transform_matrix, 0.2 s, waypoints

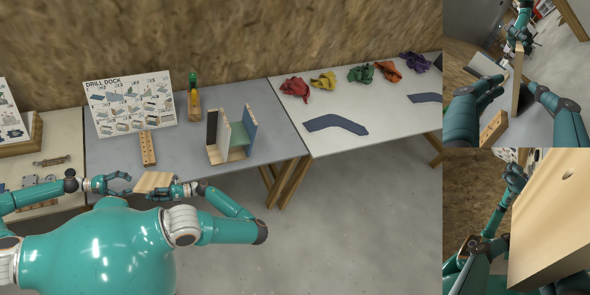R 254 -137 130, 9 100 0, -1 0 -100, 0, tips 0 3 139, 12 12 146, -12 -10 144. L 345 -53 102, -18 -98 -11, -58 19 -79, 40, tips 0 29 146, 12 -28 147, -12 -28 147. Base. Camera -320 -217 1235, 55 -21 -81, -27 -96 7
right matrix: 0.996 -0.010 0.085 0.254 -0.085 0.001 0.996 -0.137 -0.010 -1.000 0.000 0.130; gripper: 0.000; thumb: 0.000 0.003 0.139; index: 0.012 0.012 0.146; middle: -0.012 -0.010 0.144
left matrix: -0.793 -0.584 -0.176 0.345 0.075 0.193 -0.978 -0.053 0.605 -0.789 -0.109 0.102; gripper: 0.040; thumb: 0.000 0.029 0.146; index: 0.012 -0.028 0.147; middle: -0.012 -0.028 0.147
base: 0.000 0.000 0.000

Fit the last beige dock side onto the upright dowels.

right matrix: 0.997 -0.012 0.083 0.254 -0.083 -0.001 0.997 -0.138 -0.012 -1.000 -0.002 0.131; thumb: 0.000 -0.002 0.141; index: 0.012 0.010 0.146; middle: -0.012 -0.001 0.148
left matrix: -0.780 -0.605 -0.157 0.345 0.050 0.190 -0.981 -0.075 0.623 -0.773 -0.118 0.095; thumb: 0.000 0.028 0.146
